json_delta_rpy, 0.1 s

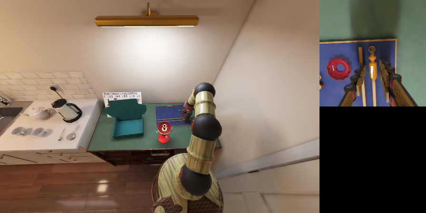R 538 -365 45, -1 1 -100, -95 30 1, 33. Base. Camera 50 156 1080, 58 -24 -78, -38 -93 0

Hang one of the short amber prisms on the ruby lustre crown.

{"arm": {"position": {"x": -0.4, "y": -0.1, "z": -1.2}}}
